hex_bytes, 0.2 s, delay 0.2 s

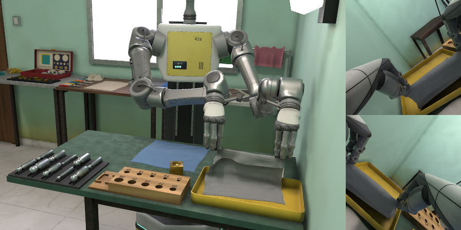R 150 397 1018, -3 98 -20, -15 -21 -97, 0, tips 17 41 135, 26 54 136, 7 50 134, -11 51 132. L 341 396 964, -6 98 -20, 29 21 93, 0, tips 17 -41 135, 25 -50 134, 7 -54 137, -11 -52 132. Base. Camera 1303, 1 28 96, 100 -2 0

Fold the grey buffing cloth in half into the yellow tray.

81C77A7C878F7EE7FCFFF8007F480080080080080080080080080080080789F7BE85980A7FAFFF800800800800800800800800800800800800800800800
